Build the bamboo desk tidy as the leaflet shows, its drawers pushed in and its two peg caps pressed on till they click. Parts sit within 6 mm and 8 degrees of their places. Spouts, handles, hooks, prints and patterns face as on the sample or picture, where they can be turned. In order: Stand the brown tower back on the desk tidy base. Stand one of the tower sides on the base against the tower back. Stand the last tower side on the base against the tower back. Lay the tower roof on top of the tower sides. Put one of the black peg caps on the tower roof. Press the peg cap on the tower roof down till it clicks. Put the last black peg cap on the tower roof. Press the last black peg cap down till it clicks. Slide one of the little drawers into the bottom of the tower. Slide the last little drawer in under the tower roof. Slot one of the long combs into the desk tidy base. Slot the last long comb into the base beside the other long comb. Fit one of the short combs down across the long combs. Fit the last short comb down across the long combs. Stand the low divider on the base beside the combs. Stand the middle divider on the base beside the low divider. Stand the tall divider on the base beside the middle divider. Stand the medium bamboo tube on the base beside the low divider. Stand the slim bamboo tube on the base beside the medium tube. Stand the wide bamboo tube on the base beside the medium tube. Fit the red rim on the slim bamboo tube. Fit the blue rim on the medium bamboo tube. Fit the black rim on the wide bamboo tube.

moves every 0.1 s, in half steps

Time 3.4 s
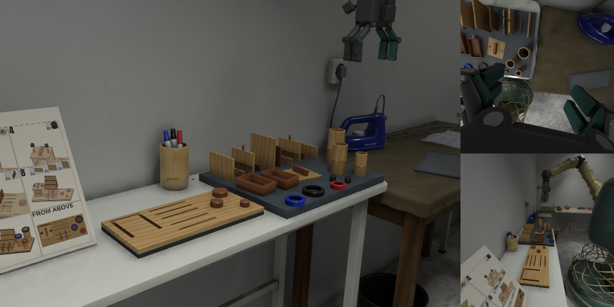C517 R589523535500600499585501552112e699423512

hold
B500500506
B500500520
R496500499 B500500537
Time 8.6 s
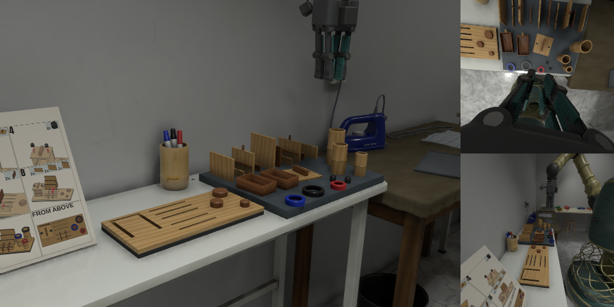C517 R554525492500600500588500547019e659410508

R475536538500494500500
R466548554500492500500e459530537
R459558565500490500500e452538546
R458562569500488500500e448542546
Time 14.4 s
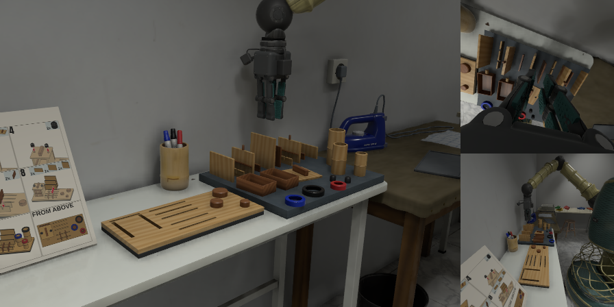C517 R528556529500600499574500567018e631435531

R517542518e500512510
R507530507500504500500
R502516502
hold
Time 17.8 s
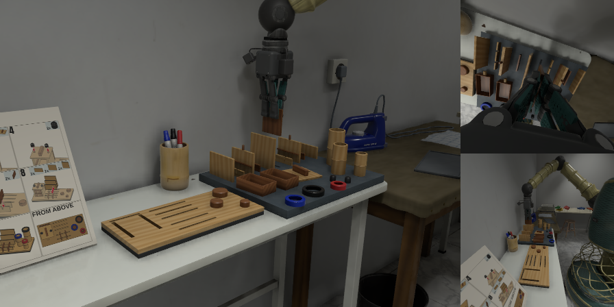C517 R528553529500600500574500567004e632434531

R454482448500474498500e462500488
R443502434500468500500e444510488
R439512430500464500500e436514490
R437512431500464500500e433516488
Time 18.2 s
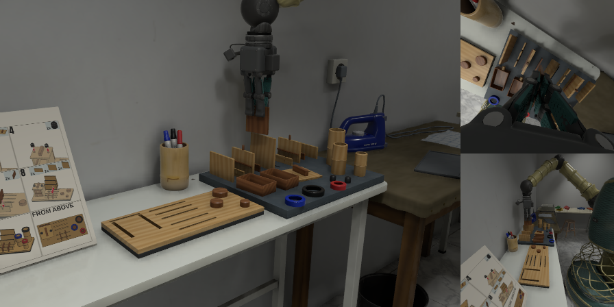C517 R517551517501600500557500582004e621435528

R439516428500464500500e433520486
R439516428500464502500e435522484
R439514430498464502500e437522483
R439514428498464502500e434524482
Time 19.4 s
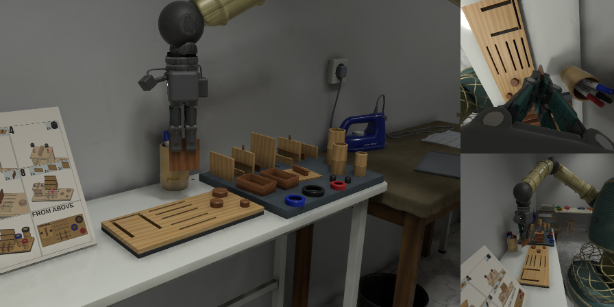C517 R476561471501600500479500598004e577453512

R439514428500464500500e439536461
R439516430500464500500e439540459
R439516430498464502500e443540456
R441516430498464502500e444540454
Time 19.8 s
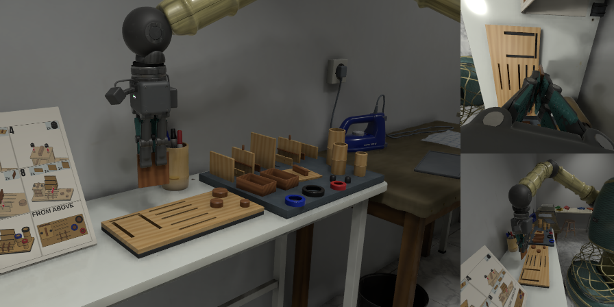C517 R463564456501600500453500588004e564462502

R446524437500468502500e447544456
R453534446500472502500e454544461
R471534468500482500500e470536476
R488526488
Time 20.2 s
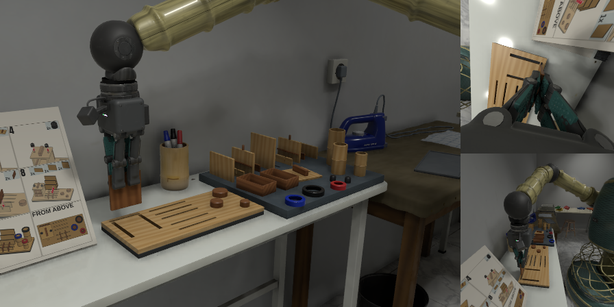C517 R453571445501600500436500577004e554471494

R500514498
R502504500500500502500
hold
hold
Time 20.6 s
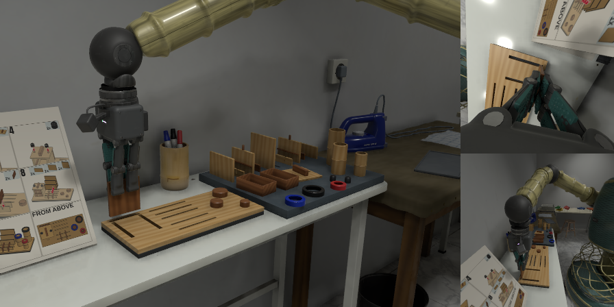C517 R453572444500600500436500576004e553472494

R498500502
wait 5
R502500500
hold
hold
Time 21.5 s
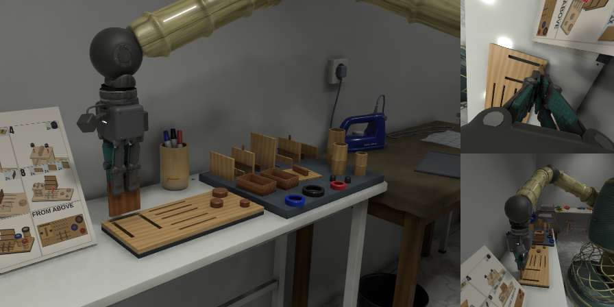C517 R453573444500600500436500577004e553472494

hold
R503502506491500507500
R506504511486500514500
R506508511490500512500
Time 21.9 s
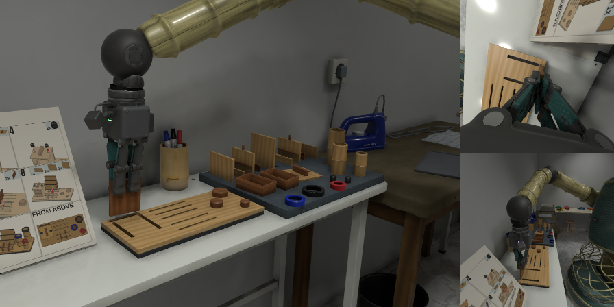C517 R454573446493600494436500577004e556472499

R502510502
R498508498
R498504502
R499502504
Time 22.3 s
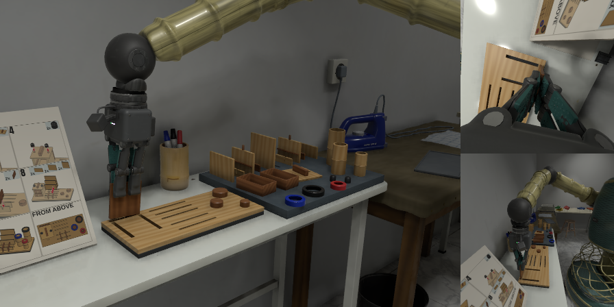C517 R453575446493600493436500577004e557473500

R498504502
R502504502
R504504501502500500500
R502506500505500495500
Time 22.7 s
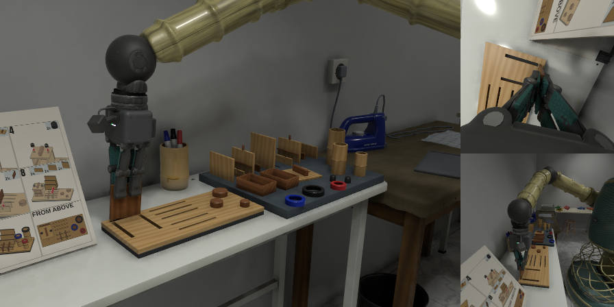C517 R453575447493600494436500577004e557473500

R497506496508500489500
R495508495508500489500
R497508494507500491500
R499506496e490510489
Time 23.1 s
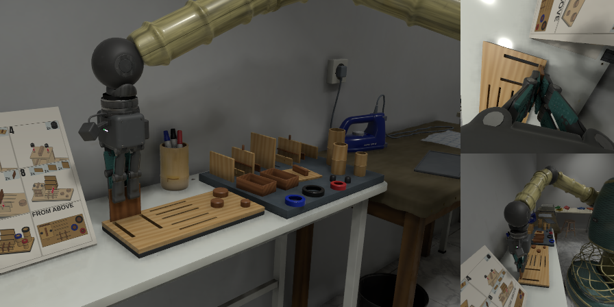C517 R453577446500600499436501577004e553474495

R500506498e496508499
R500504500500500500500e498506502
hold
hold
R500506500
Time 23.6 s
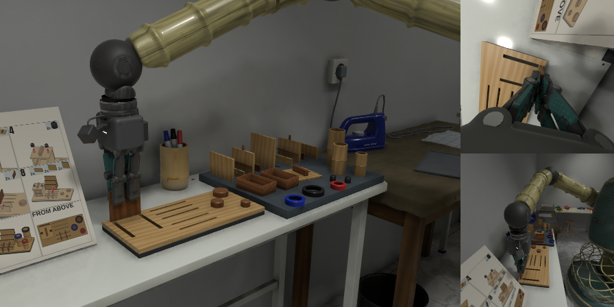C517 R453578446501600500436500577004e552475494

R500512498
R500514498
R500516498
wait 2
R500510500
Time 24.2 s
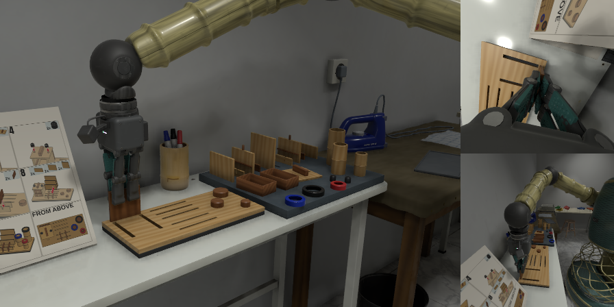C517 R453578446501600500436500577004e552475494

R500504500
R500502500
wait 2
R500502500500500500510
R500502500500500500507
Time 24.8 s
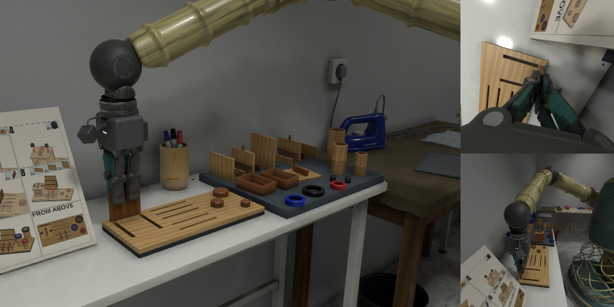C517 R453578446501600500436500577004e552475494

hold
hold
hold
hold
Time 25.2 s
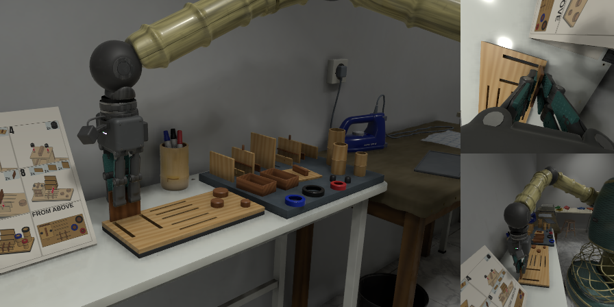C517 R453578446501600500436501577013e552475494

hold
R500486500500500500507
R500470500
R502454502500502500500
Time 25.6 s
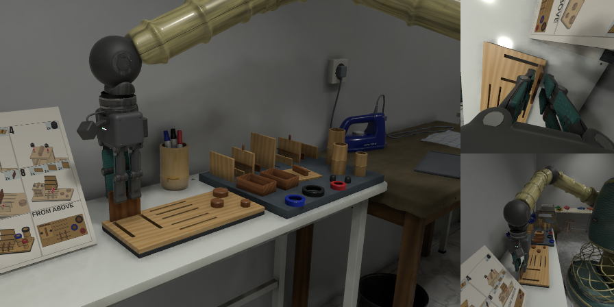C517 R453575446501600500436501577020e553473494

R509448509500508500500e518472511
R527454530500520500500e533466527
R544468552500532500500e545460540
R557482568500542500500e556454548
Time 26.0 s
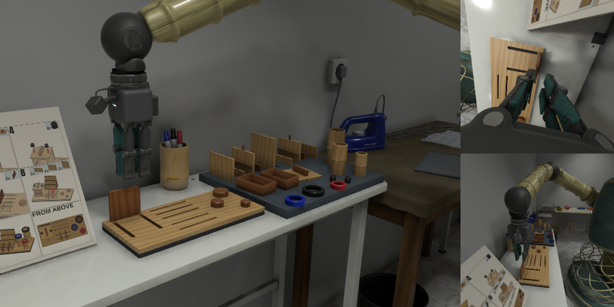C517 R458566452500600500447500585020e560465499

R564490575500550500500e560454549
R567494581500554500500e564456549
R569494581498552500500
R569494581500552498500
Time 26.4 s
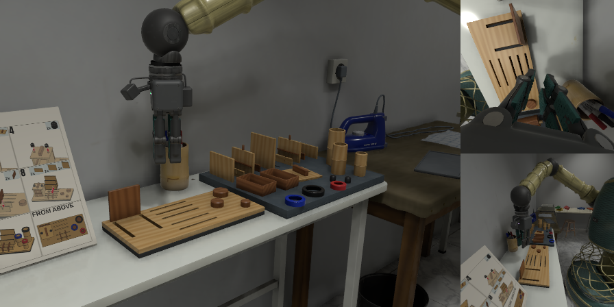C517 R472564469499600499483500599020e574455510

R567494583500552498500e564462535
R567494581500552500500e566466536
R569496583500552500500e566466532
R569494581500552498500e564464525
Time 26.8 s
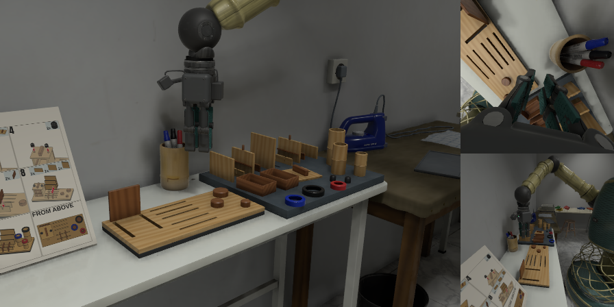C517 R487563487499600499523501597020e588447517

R567494579502552498500e564468523
R567494581502552500500
R567494581500552500500
R562496574500548498500e557476516
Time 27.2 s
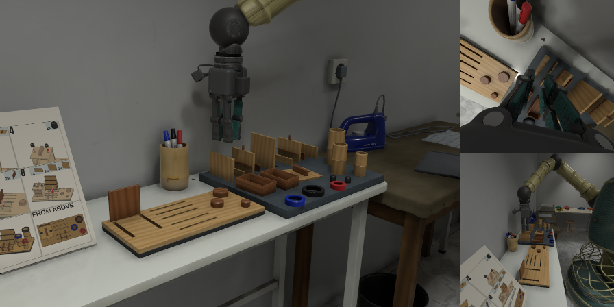C517 R502562504499600500559501581020e603440522

R554500563500542498500e547482513
R537506545502530500500e529488508
R522508525502516500500
R507508509502506498500
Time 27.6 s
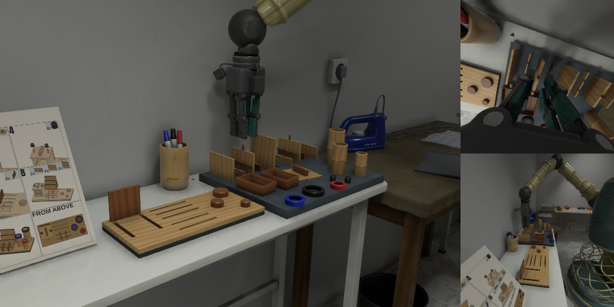C517 R511563514499600500576501565020e610437524

R500502502
R500500500500500500500
R500498500
hold
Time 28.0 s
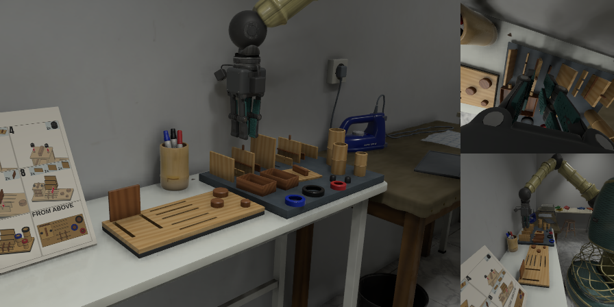C517 R511563515500600500576500565020e610437524

hold
hold
hold
R498508498
R498520498500500498500
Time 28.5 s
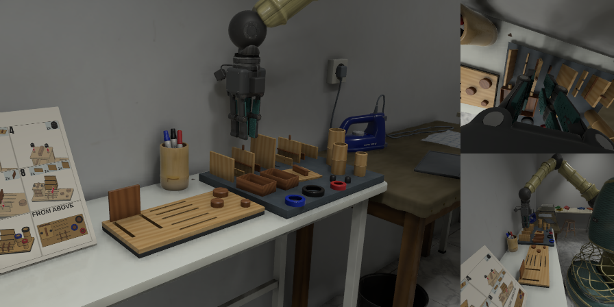C517 R511564515500600500576500565020e610438524

R498536498
R498548498
R498550498e477526508
R500540500
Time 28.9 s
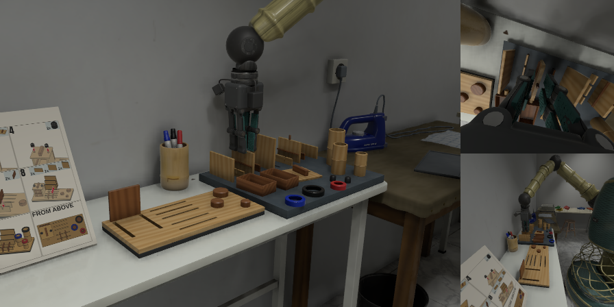C517 R510573515501600500576500565020e605442525

R500528500
R500518498
R500508498
hold
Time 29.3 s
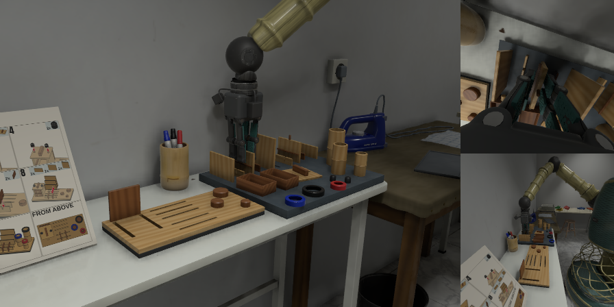C517 R510578514501600500576500565020e603444525

hold
hold
R500500500500500498480
hold
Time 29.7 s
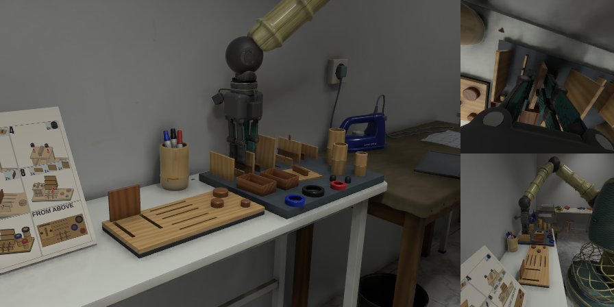C517 R510578515501600500576499565014e603444525

hold
hold
hold
hold
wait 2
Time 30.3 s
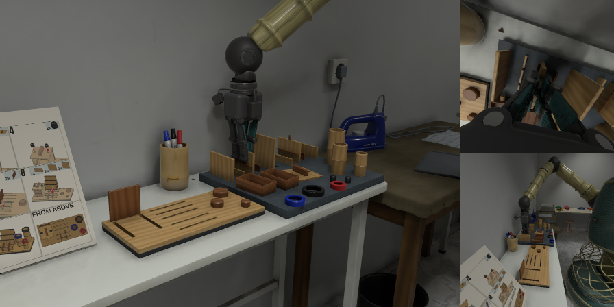C517 R510578515501600500576499565005e602444525

R500486500
R500470500
R500450498
R497438496e528476496
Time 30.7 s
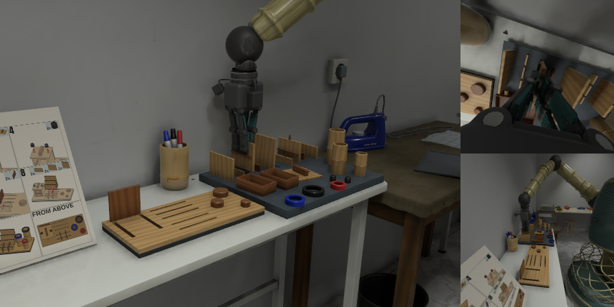C517 R510570514501600500576499565005e605441524

R489434483e519476491
R481436469e505474479
R467442444e485474468
R457452428e470478460
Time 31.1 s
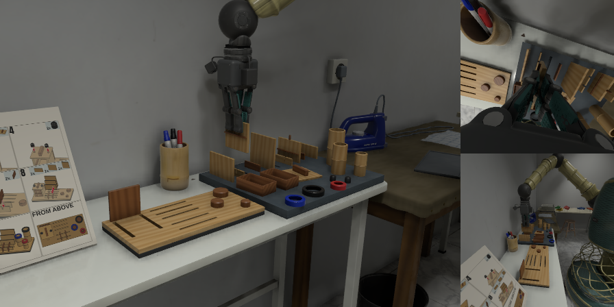C517 R505557506501600500576499565005e606435520

R449466419e457482454
R446480413500500502500e450490453
R446490411e446496452
R446496411e444500450
